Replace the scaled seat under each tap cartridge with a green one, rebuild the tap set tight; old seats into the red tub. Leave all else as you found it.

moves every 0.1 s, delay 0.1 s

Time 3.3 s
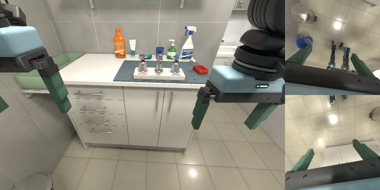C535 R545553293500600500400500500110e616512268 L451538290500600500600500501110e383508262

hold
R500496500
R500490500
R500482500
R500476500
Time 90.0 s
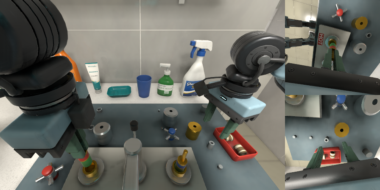C535 R553572307500600500464500593054e620526271 L471558281500600499498501600007e395520278

R493499504500482500500
R493500504500482500500
R493500504500482500500
R493500504500482500500
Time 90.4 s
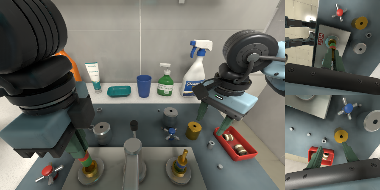C535 R550571309500600500440500580054e618527274 L471558281500600500498500600007e395520278

R493501503500482500500
R494501503500481500500
R495500503500481500500e496498503
R495500503500482500500
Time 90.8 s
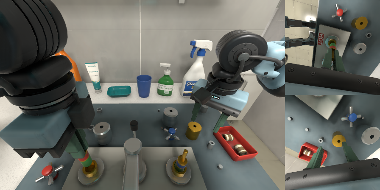C535 R548572310500600500420500559054e615528276 L471558281500600500498500600007e395520278

R494500503500482500500
R495501503500482500500
R496501502500482500500
R497500502500482500500
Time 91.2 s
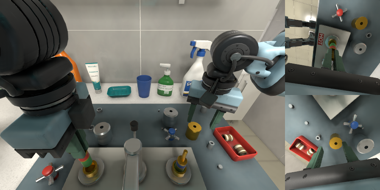C535 R545572311500600500406500535054e613529278 L471559282500600500498500600007e395521278

R497500502500482501500
R497500502500482500500
R497500501500482500500
R497500501500482500500
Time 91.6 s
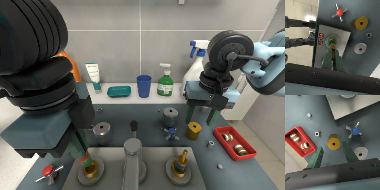C535 R544572312500600500400500507054e612530280 L471559282500600500498500600007e394521278

R499501501500483500500e498499501
R499500501500489500500
R500499500
hold
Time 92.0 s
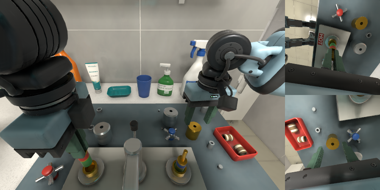C535 R544572313500600500400500490054e612530280 L471558282500600500498500600007e395520278

hold
L501507499
L501513499
L501516499
L500515499e500505501
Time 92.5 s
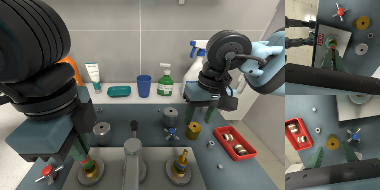C535 R544572313500600500400500491054e612530280 L471562281500600500498500600007e394523279

L500512500e498503500
L500508500
L500505500
hold
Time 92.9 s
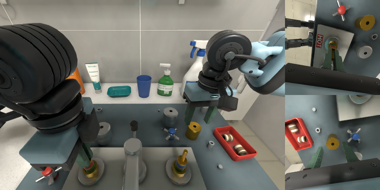C535 R544572313500600500400500491054e612530280 L471567281500600500498500600007e394524279

hold
L500503500500501500515
hold
L499503500500500500500
hold
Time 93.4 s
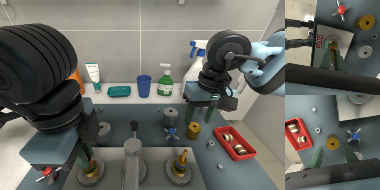C535 R544572313500600500400500491054e612530280 L471567281500600500499500600022e394524279

L500497500500500500532
L500486500
L499478501500497500500
L499478501500491500500
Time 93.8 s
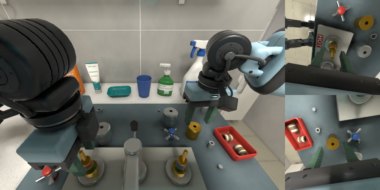C535 R544572313500600500400500491054e612530280 L471563281500600500498500600054e394522279

L497482502500486500500
L495488504500483500500
L494494506500482500500
L492497507500481500500e494493492
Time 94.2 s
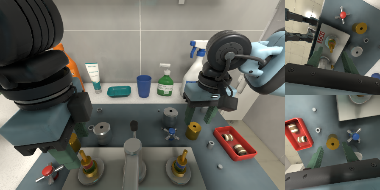C535 R544572313500600500400500491054e612530280 L469556283500600500476500597054e393518276

L490499508500481500500
L489502509500482500500
L488505511500482500500
L487507511500482500500
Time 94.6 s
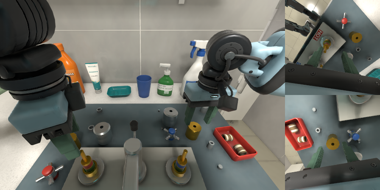C535 R544572313500600500400500491054e612530280 L465556286500600500450500587054e389518273

L487508511500482500500
L488509511500482500500
L488510511500482500500
L488510510500482500500
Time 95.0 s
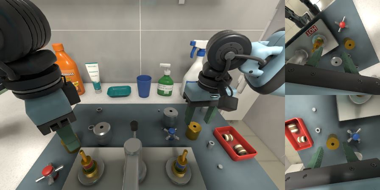C535 R544572313500600500400500491054e612530280 L459560291500600500428501569054e385521271

L488510510500482500500
L488510510500482500500e493502494
L488511510500482500500
L489511510500482500500
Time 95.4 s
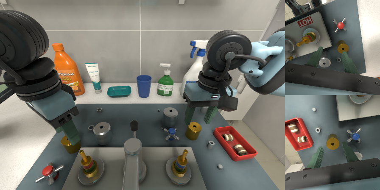C535 R544572313500600500400500491054e612530280 L454565296500600500411501546054e381523268

R500501500 L490511509500482500500
L491509508500482500500
L492508507500482500500
L494507506501482500500
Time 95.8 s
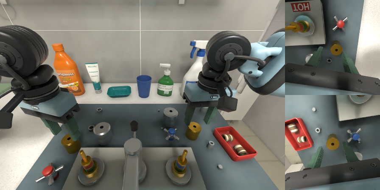C535 R544572313500600500400500491054e612530280 L449569300501600499402501520054e379525267

L495506504500482501500
L496505503500482501500
L498503502500486500500
L499501501
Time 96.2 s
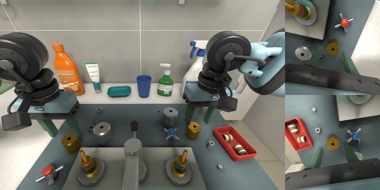C535 R544572313500600500400500491054e612530280 L447572301500600500400500493054e378526266

L499500500500499500500
L500500500
hold
R500505500 L500505500e500498499
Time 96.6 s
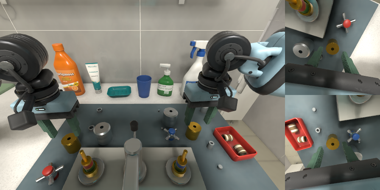C535 R544572313500600500400500491054e612530280 L447572302500600500401500490054e378526266

R499515501 L500515499
R499521501 L500520499
R500520501 L500520500
R500516500 L500516500
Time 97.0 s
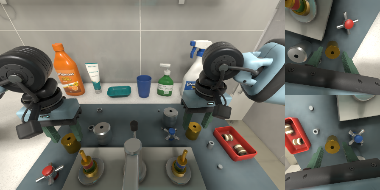C535 R543580313500600500400500491054e612534280 L447579301500600500400500490054e377528266

R500512500 L500512500
R500507500 L500507500
R500503500
hold
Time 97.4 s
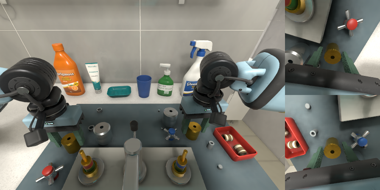C535 R543583313500600500400500491054e612535280 L447583301500600500400500490054e377530267

L500500500
R500500500500500500478 L500500500500500500478
hold
hold
hold
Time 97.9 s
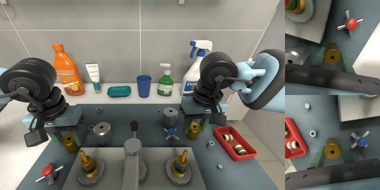C535 R543583313500600500400500491041e612536280 L447583301500600500400500490040e377530267

R499495498500496500490 L501496500500496500490
R498488496500489500490 L501489499500489500490
R494480491501485500500 L504479496500484500500
R489472483500484500500 L510471491500483500500
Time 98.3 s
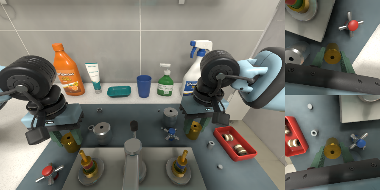C535 R543580311500600500402500480040e612534280 L447580301500600500402500479040e378527266

R486468478500483500500e492482501 L515467487500484500500e509478501
R484467476500483500500e491480501 L518466484500484500500e512475501
R483467474500483500500e489481502 L520467483500483500500e514476502
R483468474500483500500e487482503 L521468483500483500500e515476502
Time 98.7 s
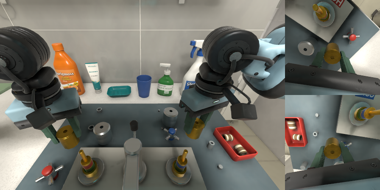C535 R536566302500600500410500456040e608525281 L454565295500600500411500455040e383517267

R483469473500483500500e486482503 L521469482499483500500e516475501
R481471472499483500500e484482503 L523470480499484500500
R481475472499484500500 L523476480500484500500e518481503
R482482474500484500500 L521484482500483500500e516490506
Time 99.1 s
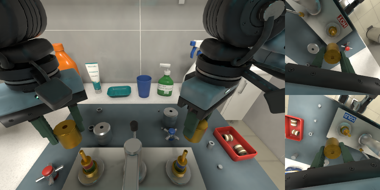C535 R528553290500600500425500434040e601518282 L464552287500600500425500434040e391507268

R486495479500484500500 L516497486500484499500e512496506
R491512487500486500500 L510513492500486499500e505500504
R496522495500490501500 L505522496500490500500
R499524499 L502524499
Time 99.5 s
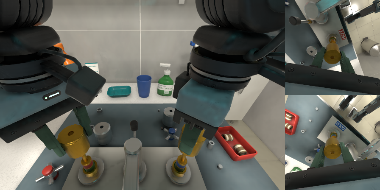C535 R523554282500600501441501419040e598519284 L471553282500600500442500419040e394507270

R500517500 L501517500
R500507500 L499508500
R500501500 L499501500
L500499500
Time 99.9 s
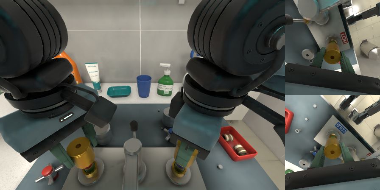C535 R523560282500600500443500418040e598522285 L471559281500600500443500418040e393508271

hold
hold
R499505499 L500505500
R499511499 L500511500
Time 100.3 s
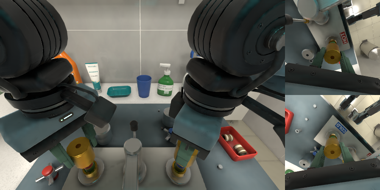C535 R523560282500600500443500418040e598522285 L471560281500600500443500418040e393509272

R499516499 L499516501
R500518500 L499518500
R500517500 L500516500500499500500
R500514500e501506501 L500513500
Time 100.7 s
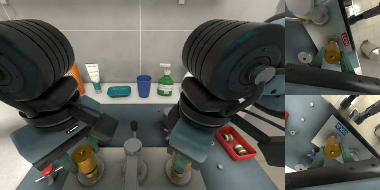C535 R523568281500600500443500418040e599527286 L471567282500600500444500417040e393512273

R500511500e502503500 L500510500
R500507500 L500507500
R500503500 L500504500
hold
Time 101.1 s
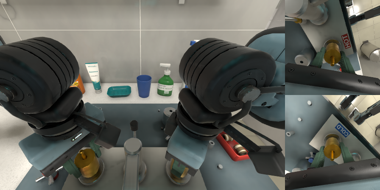C535 R523571282500600500443500418040e599527287 L471570281500600500444500417040e393513274

hold
R501501500500522500500 L500501501500523500500e499504502
R501501500499545500500 L500501501500545500500
R500501500499553500500e501486495 L500501501500553500500
R500501500499554500500 L500501501500554500500
